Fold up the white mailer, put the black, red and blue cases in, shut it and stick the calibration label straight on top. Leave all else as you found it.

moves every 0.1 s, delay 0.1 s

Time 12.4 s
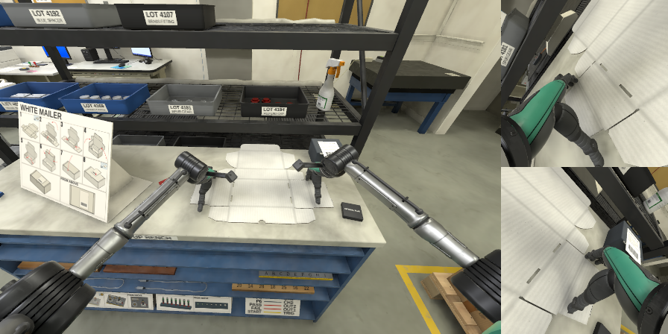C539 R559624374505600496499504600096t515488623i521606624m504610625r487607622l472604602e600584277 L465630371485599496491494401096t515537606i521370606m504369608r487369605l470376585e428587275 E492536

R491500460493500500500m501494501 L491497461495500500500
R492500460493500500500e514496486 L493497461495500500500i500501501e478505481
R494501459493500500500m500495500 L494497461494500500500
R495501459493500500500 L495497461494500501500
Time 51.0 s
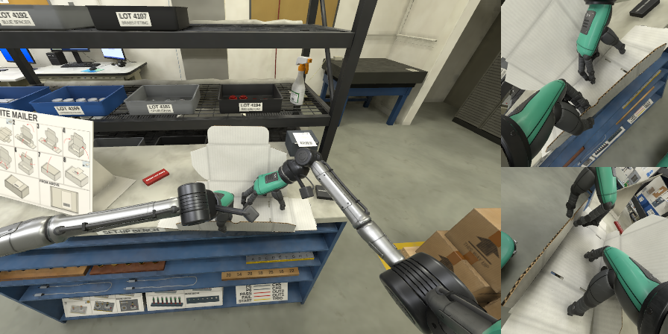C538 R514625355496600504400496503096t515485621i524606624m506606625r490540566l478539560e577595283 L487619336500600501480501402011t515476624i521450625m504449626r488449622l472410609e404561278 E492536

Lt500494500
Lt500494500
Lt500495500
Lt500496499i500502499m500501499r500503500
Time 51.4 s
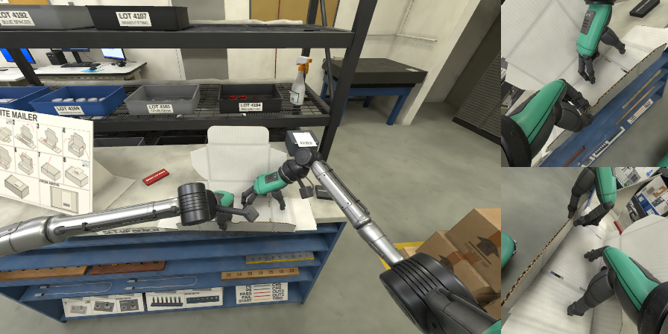C538 R514625355496600504400496503096t515485621i524606624m507606625r490540566l478539560e577595283 L487619336500600501480501402005t515469625i521450625m504449625r488450622l472410609e404561278 E492536

Lt501485495i499508497m500504498r500504500
Rm501477503 Lt503473489i498514494m500508496l500501500
Lt503474489i498514493
Lt503475489i500518492m501506497l500501500
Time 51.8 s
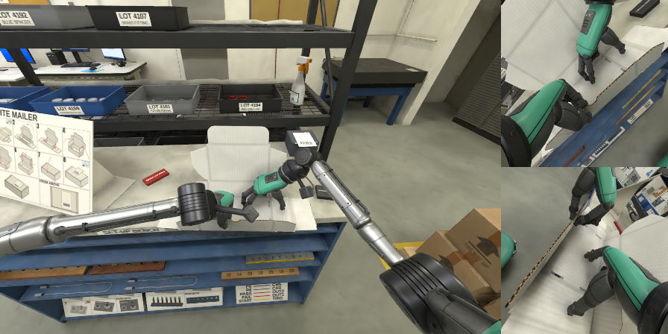C538 R514625355496600504400495503096t515485621i524606624m507606625r490540566l478539560e577595283 L487619336500600501480501402000t515464623i518450625m504452624r488453622l472411609e404561278 E492536

Lt503474489i499519491m501507497l500502501
Lt502470486i496520490
Lt503468484i497522489m500508496
Ll501499500
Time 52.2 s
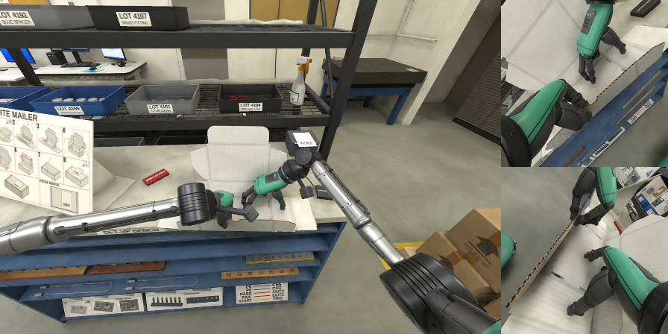C538 R515625355496600504400495503096t515485621i524606624m507607625r490540566l478539560e577595283 L486619336500600502480501402000t516464623i521451625m504453624r488454622l472413610e404561278 E492536

Lt504466482i497524487m501510494
Lt504465482m502510495
Li497524487
R506517498 Lt503465482
R506506498
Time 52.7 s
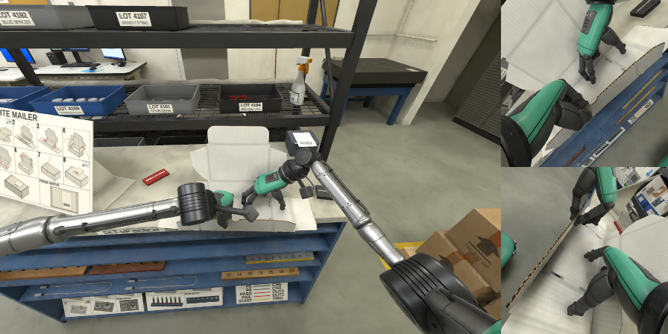C538 R515625355496600504400495503096t515485621i524606624m507606625r490540566l478539560e577595283 L486619336500600502480502402000t516464624i521451625m503454624r488454622l473413610e404561278 E492536

R505501497m501477502 L502502501499499500500
R503499496t500502501 L502502499500495500500
R502500496t502497501m500488500 L503501497500492500500
Rt502496500m500498500 L503501495500491500500
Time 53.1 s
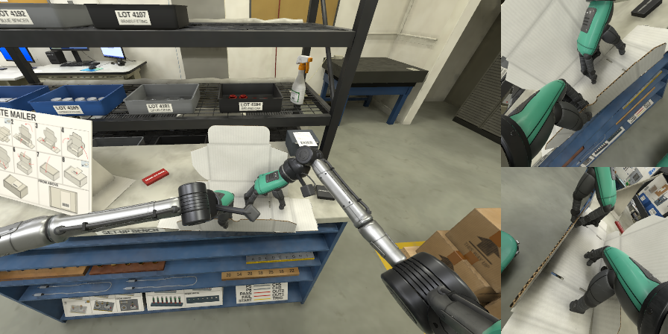C539 R515624353497600502400497502091t513492623i524606624m507590627r490540566l478539560e578594282 L487619335500600501483501402000t515464624i521451625m503454624r488454622l473413610e404561277 E492536

Rm500506500 L502501496500493500500m503511493
Rm499510500
R500504500m499512500 Lr501505497
R500509499m499513499
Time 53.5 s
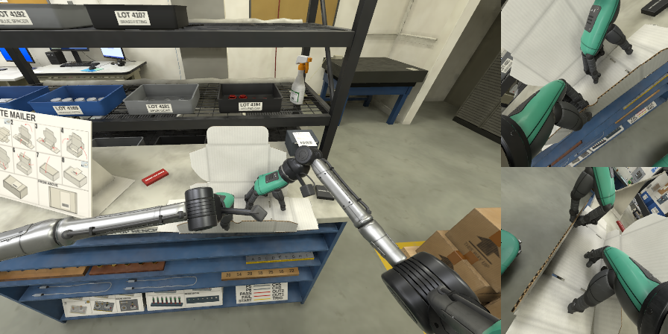C539 R515624352499600502400499502095t515488623i524606624m507590627r490540566l478539560e577594283 L488619334500600502492502400000t515464624i521452625m503453625r488453622l473413610e405563278 E492536

R500514499m499513499
R500519499m499516498 L500501500
R499520500m499517499
Rm499519499
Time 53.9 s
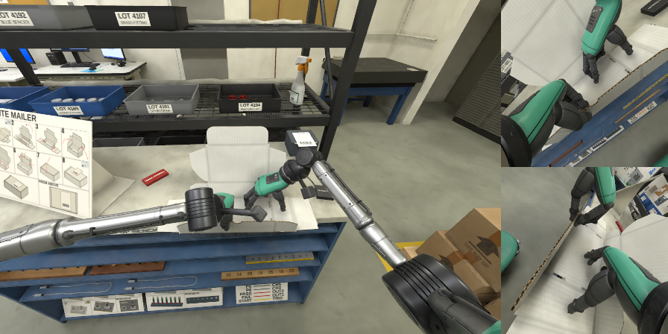C538 R515625353496600503400496502096t515488623i524606624m507595624r490540566l478539560e577595283 L487619334500600502492502400000t515464624i521452625m503453624r488455621l473413610e405563279 E492536

Rm499521500
Rm498523500 Lt503465482m502512493r501503499
Rm498522499
Rt500502501m498519499 L500501502
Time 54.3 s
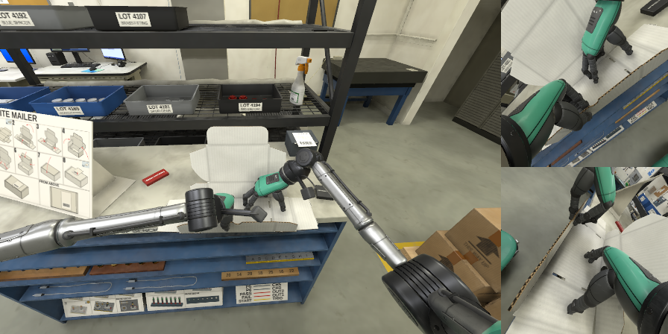C538 R515625354496600503400496502096t516487622i524606624m507603624r490540566l478539560e577595283 L487619334500600502492502400000t515464624i521452625m504453624r488455621l473413610e405563279 E492536

Rt500503501 Lt502471487i498519490m501510494r500502499l500499500
Rt500505501m500500501 Lt500488496i499507497m500504498r500501499
Rt500506501m500495501 Lt500501500i500499500m499500500r500499500
Rm501492502 Li500499500m499499500l500499500
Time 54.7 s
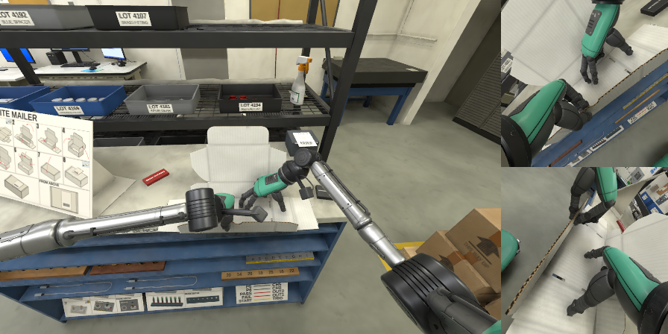C539 R515626353498600502400498502096t515484622i523607624m505622623r490540566l478539560e577595283 L488619334500600502492502400000t515465624i521452625m505453624r488455621l473412610e406563279 E492536

Rt500507502m501489503 Lt500501500i500498500m500498500r500498500l500498499
Rt500508502i501498501m501486504 Lt500501499i500498500m500497500r500497500l500498499
Rt500509503m501483504 Lt500504499i500494500m500493500r499492501l500496499
Rt500509502m501481504 Lt500510500i500486501m500484501r499487500l500493497
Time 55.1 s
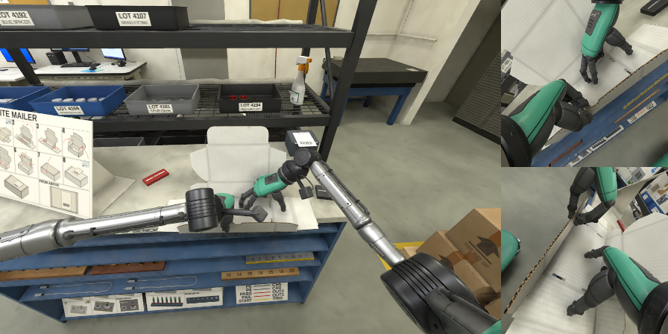C539 R515626353498600502400498502096t515484621i524607624m505621622r490540566l478539560e577595283 L488619334500600502492502400003t515468624i521449625m503451625r488453621l473412610e406563279 E492536

Ri500498501m501479504 Lt500514501i500485500m500481501r499478502l500489495
Rt500509502m501479504 Lt500516500i500481500m500480500r498475501l499484492
Rt499507502m501478504 Lt500510500i500485500m501486500r500484500
Rm501477504 Lt500504500l500491495
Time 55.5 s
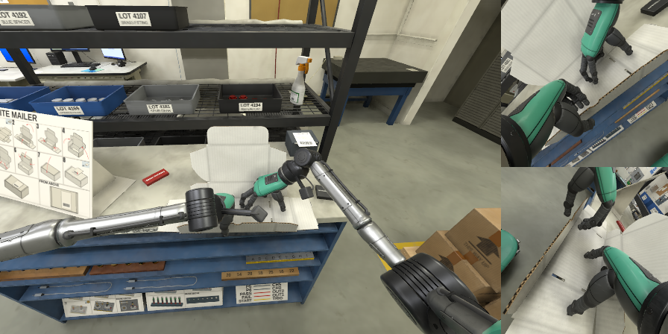C538 R515625354498600503400498502096t515485622i524606624m506616623r490540566l478539560e577595283 L488619334500600502492502400035t515482624i521432625m503431625r487430623l472403606e406563279 E492536

Rm500476504 Lt500499500r501498499
Rm500475503 Lt500497500l500498499
Rm500474504 Ll500499500
Rt499509502m500474504 Ll500501500
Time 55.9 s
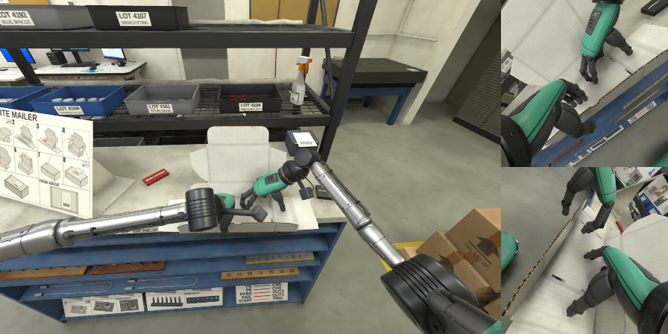C538 R515625354497600503400496502096t515484621i524605625m506611623r490540566l478539560e577595283 L488619334500600502492502400046t515484624i521423625m504423625r488423622l472396602e406563279 E492536

Ri500501500m500474504 L500500502l500502501
L500491502l500502501
Rm500473503 L499479502l500502502
Rm500473503 L493468502500499497500l500503502e489484498
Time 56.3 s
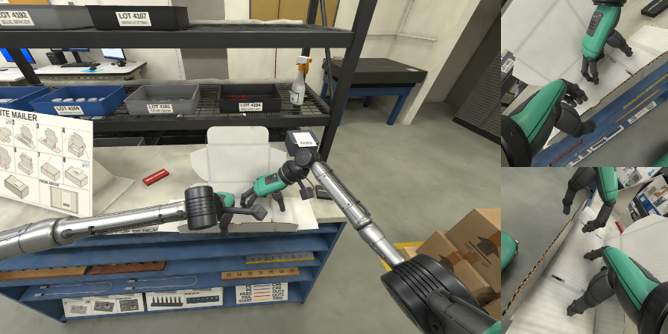C538 R514625354496600503400496502096t515485622i524604625m506610624r490540566l478539560e577595283 L488617334500600502492502400046t515483624i521423625m504423625r487422622l472398603e406563279 E492536

Ri500502499m500472502 L484464501499498494500l500504502
Ri500503499 L471472500499496489500l500503502
Rm500472503 L460486500499495485500l500503501
Rt498507501 L454497499499494483500l500503501
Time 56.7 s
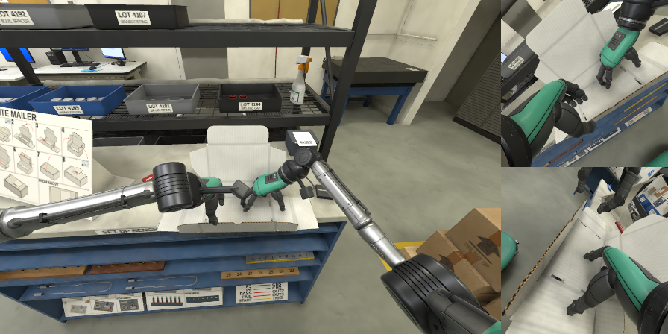C539 R514625353496600503400496502096t515485622i524605625m507608624r490540566l478539560e577595283 L480604333511599502496502400046t515483624i521423625m504423625r487422622l472402606e398557274 E492536

Ri500501500m500473503 L454500499499494483500l500503501
L460501500499495484500l500501500
R505518499i500499500 L466502501499496487500l499500500
L480501501499497492500l499500500
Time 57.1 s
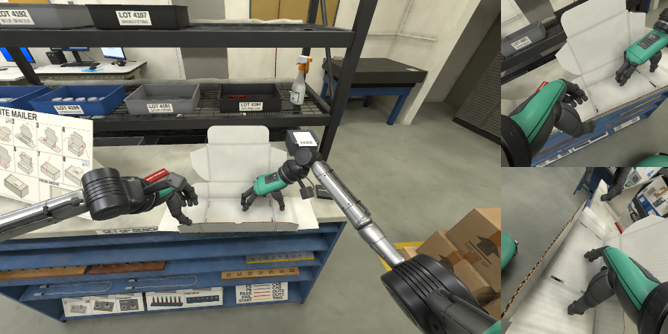C539 R514625354496600503400496502096t514486622i524606624m506606625r490540566l478539560e578595283 L464603332533594503504502400046t515483624i521423625m504423625r488423622l473410609e384555254 E492536

L492501502l499499500
Ll500501500
L501501503l500503500
Rt500507502 Ll499501500
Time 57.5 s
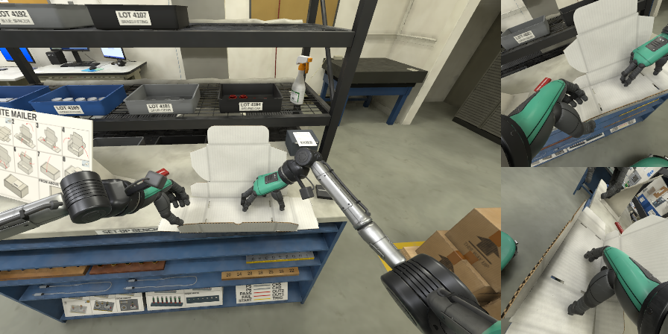C539 R514625353496600503400496502096t514486622i524606624m506606625r490540566l478539560e577595283 L460603332537593503506501400046t515483624i521423625m504423625r488422622l472412609e381553248 E492536

Ll499501500
Rm500475502 Ll500502500
Rt500507501 L501500502l501506500
hold
Rm500476502
Rt500507502 Ll500502500
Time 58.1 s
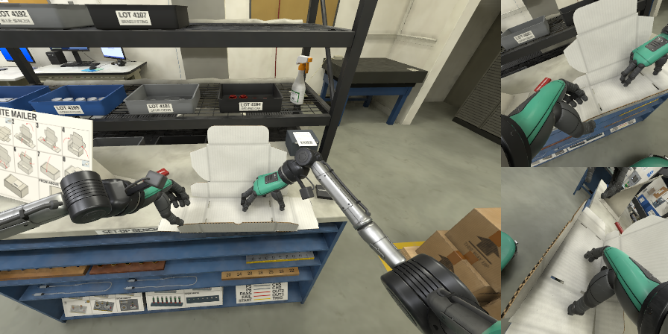C539 R514625353496600503400496502096t514486622i524606624m506606625r490540566l478539560e577595283 L460603331537593503506501400046t515483624i521423625m504423625r488422622l473419610e381553248 E492536

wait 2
Rt501507502
Rm500477502
hold
Rt501506501 Lt500501500i500499500
Rm500477502 Lt500506501i501493501m500496500r500504499
Lt500516501i502482501m500487501r500519489l502514498
Rm500477502 Lt500524500i502479500m501478501r502536466l505532485
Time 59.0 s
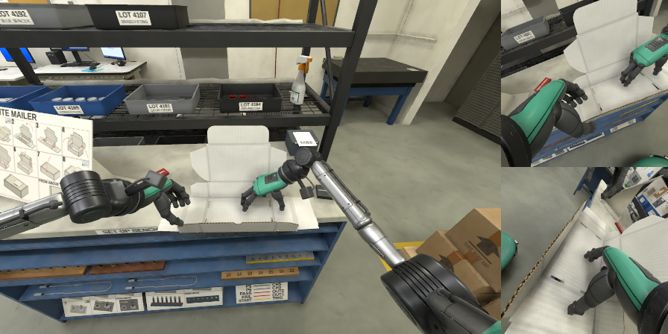C539 R514625353496600503400496502096t515486622i524606624m506606625r490540566l478539560e577595283 L460603331537593503506501400053t515487625i521418626m504420625r487426621l473421610e381553248 E492536

Lt500522498i502483498m502477500r502529455l506538463
Li501489498m502484499r502514460l504523457
Ll500506470
Rm500478502 Ll500500487
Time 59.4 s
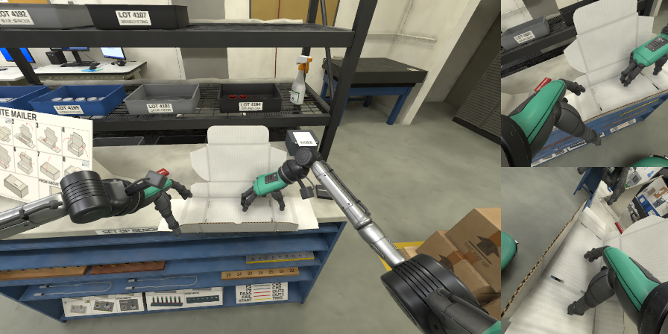C539 R514625353496600503400496502096t515486622i524606624m506606625r490540566l478539560e577595283 L460603331537593503506501400096t515511623i523396625m506395626r490460571l479462568e381553248 E492536

Lr500500498
Lr500500499l501500498
hold
Lt500499500i500505501m500502499
L501509503500501500500t500493501i500510501m500507500l500500499
L502519504500503500500t500489501i500514501m500512500e501502502
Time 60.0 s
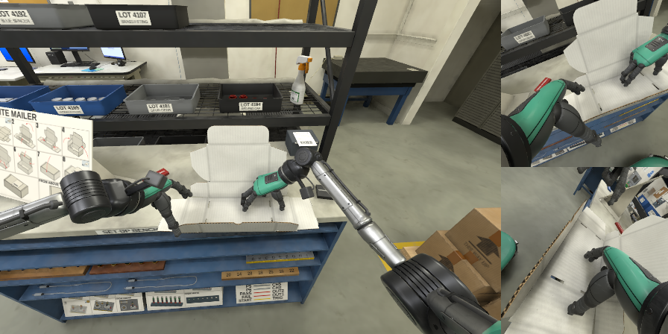C539 R514625353496600503400496502096t515486622i524606624m506606625r490540566l478539560e577595283 L460603331537593503506501400096t515512623i523396625m506394625r490460566l479461560e381553248 E492536

L502530505500504500500t500485501i500512500m500513500
Rt502506501 L501537505t500487500i500511500m500512500
L501537504499501500500t500488500i500510500m500512500
Rm500478502 L500530504t500494500i500504500m500506500
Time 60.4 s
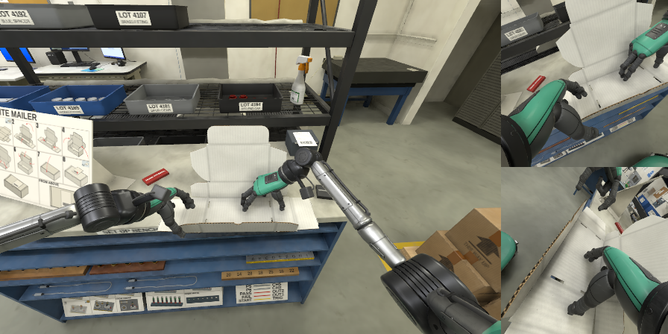C539 R514625353496600503400496502096t515486622i524606624m506606625r490540566l478539560e577595283 L460613332537593502502502400070t515496624i523413626m506409625r490460566l479461560e382556249 E492536

L496519513500500500500t500495500i500503500m500505500
L492510524m500501500
Rt502505502 L495503534t500490499i500505499m500505499r500500498l500500498
L503500538t499500500i500501500m500501500r500500499l501500500
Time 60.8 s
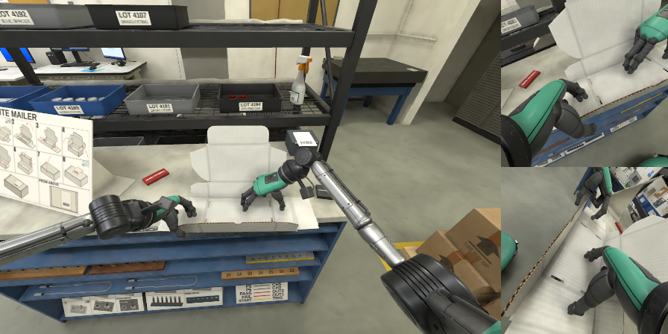C539 R514625354496600503400496502096t515487621i524606624m506606625r490540566l478539560e577595283 L459621335537593501501501400057t515489624i523418626m506417625r490460566l479461560e384559252 E492536

Rm500479502 L514500537t500501500m500501500
L523500533r500500501l500500501e520504530
L531500522
L536500511t501497500
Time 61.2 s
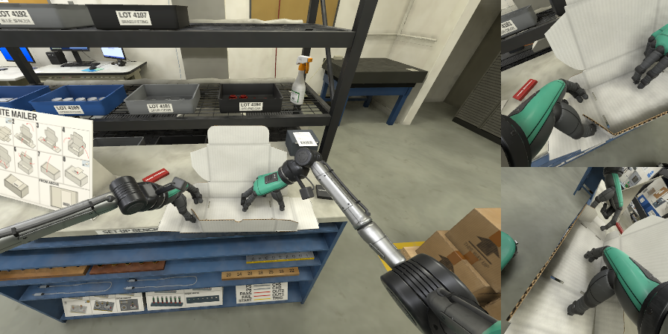C539 R514625354496600503400496502096t515486622i524606624m506605625r490540566l478539560e578595283 L463622350537593501501501400056t514490624i523419626m506419625r490460566l479461559e390562262 E492536

L535501499
Rm499480502 L531501491t502497500
L520501491
Rm499481502
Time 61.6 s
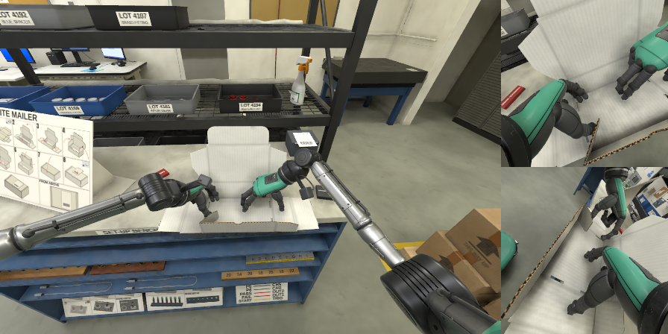C539 R514625354496600503400496502096t515486622i524606624m507606625r490540566l478539560e577595283 L474622351537593502501501400053t514487624i523419626m506419625r490460566l478461560e396565268 E492536

Rm500481503 L494502501t502501501
L483501503
Rt502505501 L470501504499500499500
L462500505500500498500t500502500
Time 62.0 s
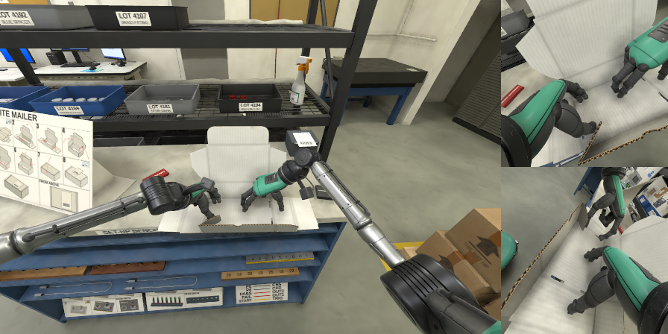C538 R514625354496600503400496502096t515487622i524606624m506606625r490540566l478539560e577595283 L476622349537593502501501400052t516486625i523419626m506419625r490460566l478461560e395565267 E492536

L456501506500500498500e482486482
L454501506t499501499
L457500507499500499500
L462500509
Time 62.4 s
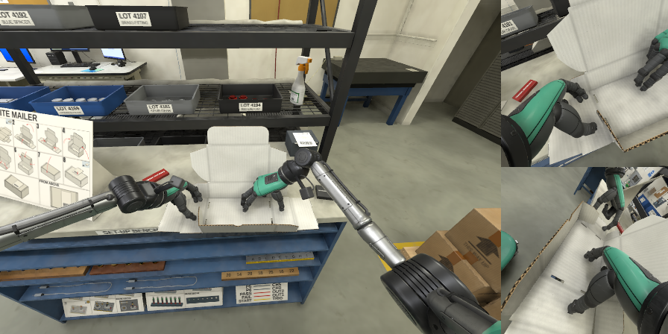C538 R514625354496600503400496502096t515488622i524606624m506607625r490540566l478539560e577595283 L461621350539592502501502400054t516488625i523419626m506419625r490460566l478461560e388560260 E492536

L474500521500500499500
L486500534
L497500540
L502501536
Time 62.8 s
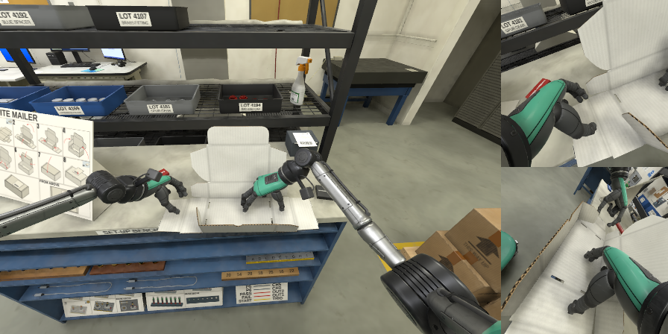C538 R514625354496600503400496502096t515487622i524606624m506607625r490540566l478539560e577595283 L447621358540591502501502400054t515488624i523419626m506419625r490460566l478461560e388559261 E492536

L511502524499500501500
Rt502505501m499480502 L519503513500500502500
L524503505500500503500e509499512
L524503501500499503500
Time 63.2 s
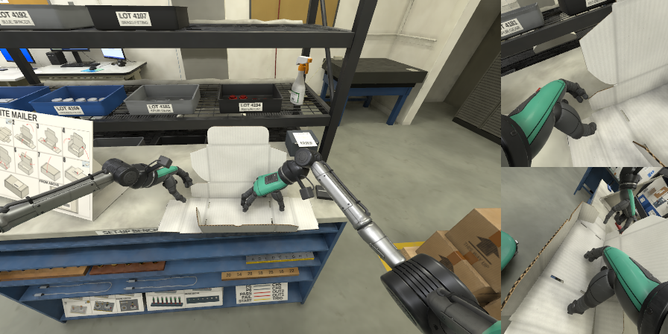C539 R514625354496600503400496502096t515487622i524606624m507606625r490540566l478539560e577595283 L449621367540592501501501400054t515488624i523419626m506419625r490460566l478461560e394561268 E492536

L515502493
L505502483
L500502474
L504502470
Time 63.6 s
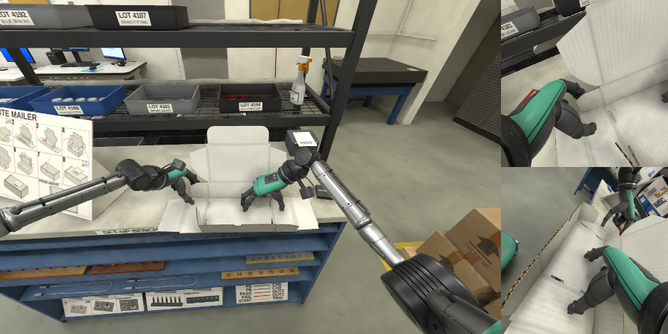C539 R514625353496600503400496502096t515487622i524606624m506606625r490540566l478539560e577595283 L456621364537593502502501400054t515488624i523419626m506419625r490460566l478461560e394560269 E492536

L512502470
L518502473
L524502480503501500500
L526502486507501500500i501503499
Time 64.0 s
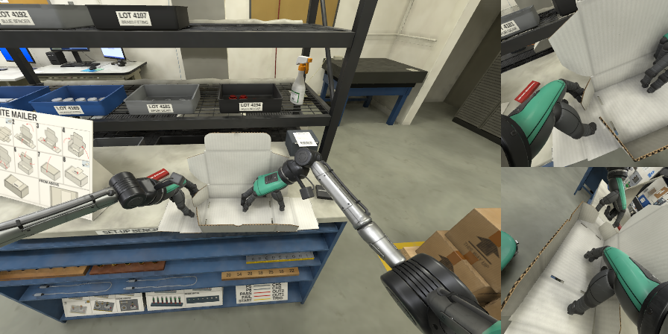C539 R514625354496600503400496502096t515487622i524606624m506606625r490540566l478539560e577595283 L460622352537593502502502400055t515488624i523417626m506419625r490460566l478461560e390561262 E492536

L528502494511501500500i501504499
L528502501512500500500e508515502
L527502508509500500500i500501500
L524501514t501500501i500500501
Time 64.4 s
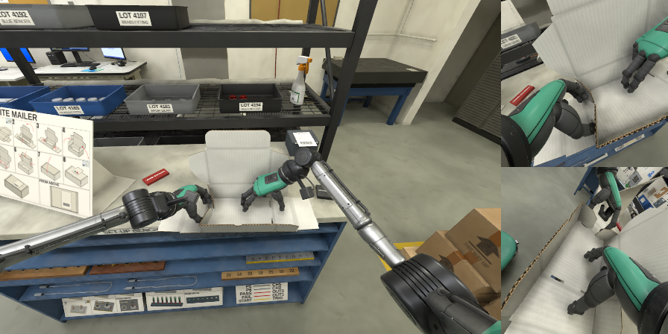C538 R514625354496600503400496502096t515487622i524606624m506606625r490540566l478539560e577595283 L470622348537592514501515401053t514487624i524421625m506419625r490460566l478461560e391566261 E492536

L517501513i500499501
L507501508
L491501502i500498500
Rm500481502 L476500497499500499500
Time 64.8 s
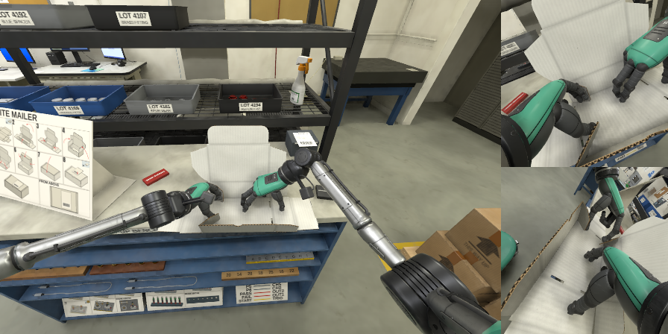C539 R514625353496600503400496502096t515487622i524606624m506606625r490540566l478539560e577595283 L477622351537591517501518402052t515487625i524421626m506419625r490460566l478461560e395569265 E492536

L461500492498500497500
Rm500481503 L452499487497500496500
L455499474497498495500e472478461
L465500461497496495500
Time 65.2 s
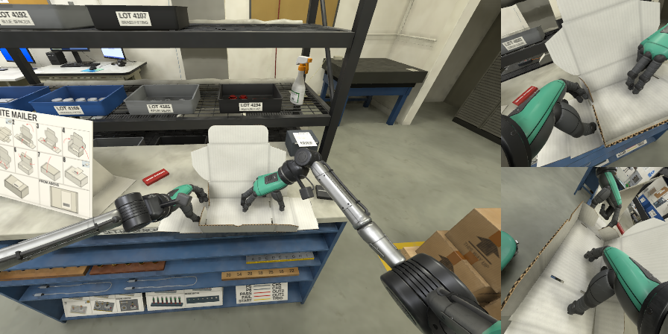C539 R514625354496600503400496502096t515487622i524606624m506606625r490540566l478539560e577595283 L463621348540590516502516401053t515487625i524419625m506419625r490460566l478461560e387564256 E492536

L474501452497495494500
L477501450498495493500
L480502455498496494500
Rt503505501 L484502464498497495500
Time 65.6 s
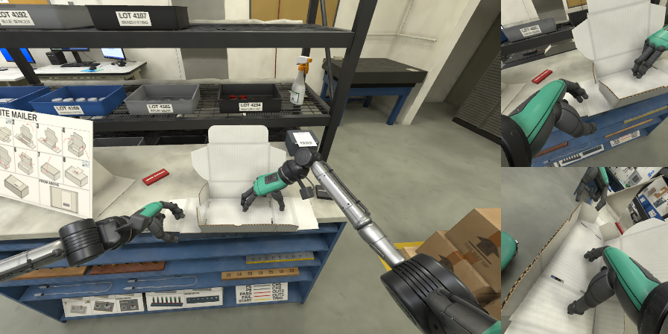C538 R514625354496600503400496502096t515487622i524606624m506606625r490540566l478539560e577595283 L451621330546587516509514401053t515487625i524419625m506419625r490460566l478461560e378556237 E492536

L491501479499498497500
hold
hold
L501502503499500500500
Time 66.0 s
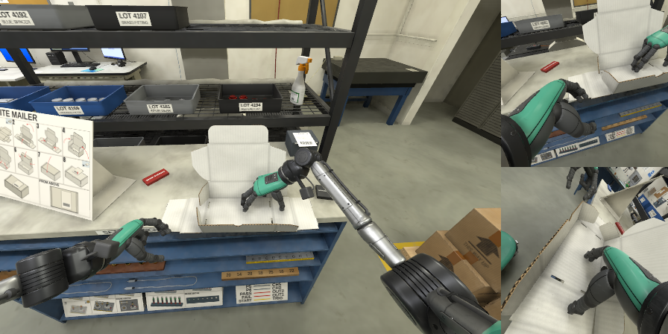C538 R514625354496600503400496502096t515487622i524606624m506607625r490540566l478539560e577595283 L446621319549585517513512402053t515487625i524419625m506419625r490460566l478461560e376551227 E492536

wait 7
Rm499480502
hold
hold
hold
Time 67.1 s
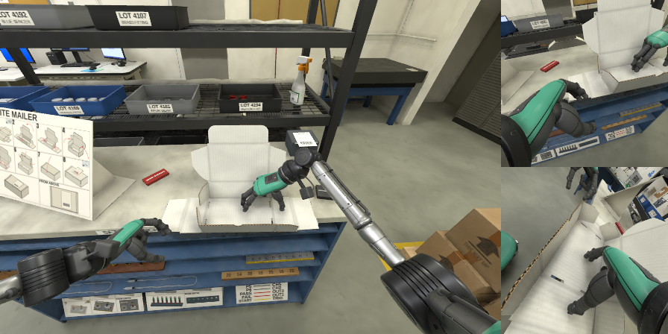C539 R514625354496600503400496502096t515487622i524606624m506607625r490540566l478539560e577595283 L446621319550585517513512402053t515487625i524419625m506419625r490460566l478461560e376551227 E492536

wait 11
Rm500481502
Rt502505501
hold
hold
hold
hold
hold
Le500505495
Rm500480503
Le501508494
L500500503e502510494
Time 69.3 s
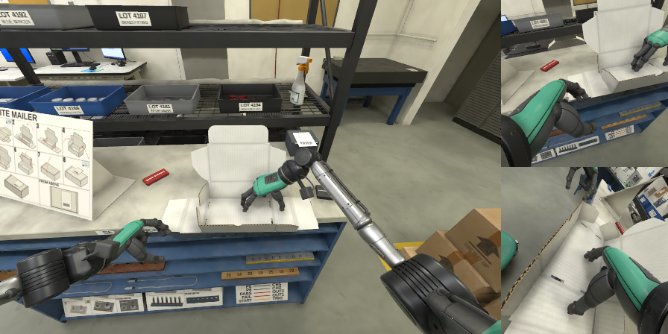C538 R514625354496600503400496502096t515487622i524606624m506607625r490540566l478539560e577595283 L446621319550585517513512402053t515487625i524419625m506419625r490460566l478461560e376552226 E492536

Le502511493
Le502510493
Le503511493
Le504514491
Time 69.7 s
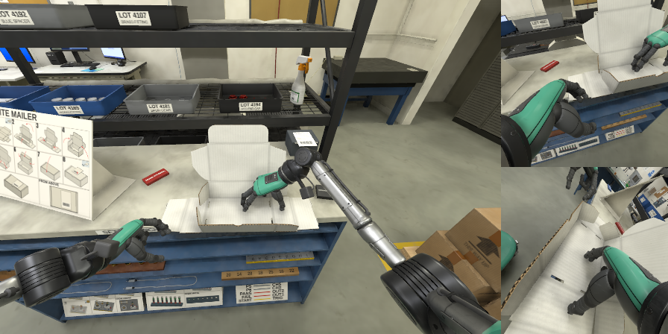C539 R514625354496600503400496502096t515487622i524606624m507607625r490540566l478539560e577595283 L446621319549585517513512402053t515487625i524419625m506419625r490460566l478461560e377556224 E492536

Le504515490
Rm499480503 L500501502e505517489
Le507520488
Le510525486
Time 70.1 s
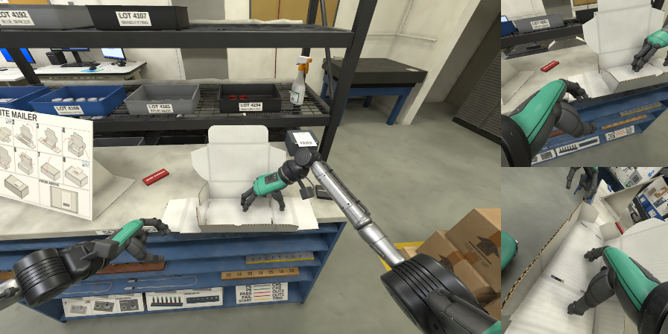C538 R514625354496600503400496502096t515487622i524606624m506607625r490540566l478539560e577595283 L446621319549585517513512402053t515487625i524419625m506419625r490460566l478461560e379562220 E492536

Le513528485
Le517531484
Le521534483
L500501502e526537483
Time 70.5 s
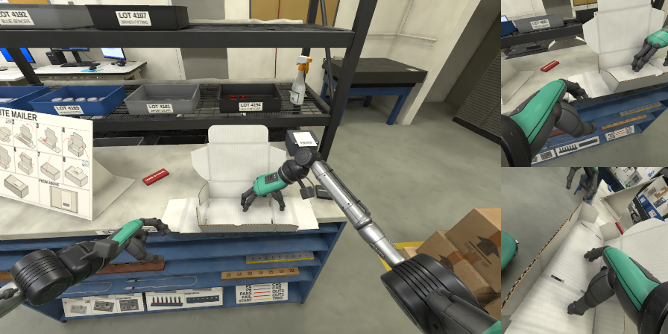C539 R514625354496600503400496502096t515487622i524606624m506607625r490540566l478539560e577595283 L446621319550585517513512402053t515487625i524419625m506419625r490460566l478461560e384572214 E492536

L500501502e530539484
Le535539486
Le540538489
Le543536492
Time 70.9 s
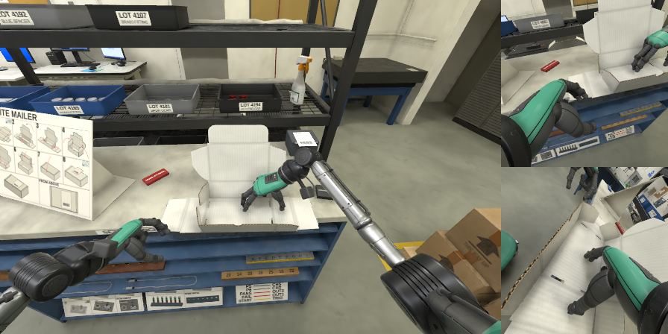C539 R514625354496600503400496502096t515487622i524606624m506607625r490540566l478539560e577595283 L446621319550585517513512402053t515487625i524419625m506419625r490460566l478461560e395587208 E492536

Le535527495
hold
Rt503505501
hold
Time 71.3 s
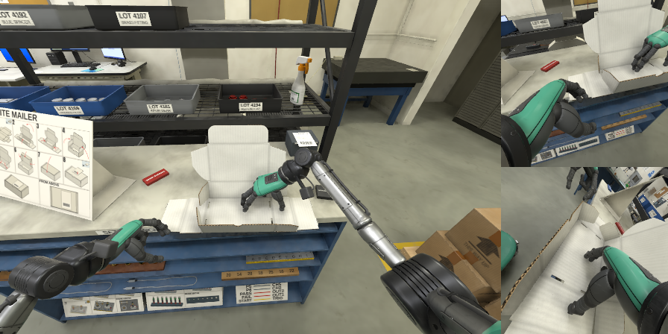C538 R514625354496600503400496502096t515487622i524606624m506607625r490540566l478539560e577595283 L446621319549585517513512402053t515487625i524419625m506419625r490460566l478461560e408598205 E492536

hold
Rm500479502
L500502503500499500500t500498499i500503500m500503500
L496510506500497497500t500495499i500505500m500505500
L492520509501495494500i500505500m500505500
L491533508505493491500i500502500m500501500
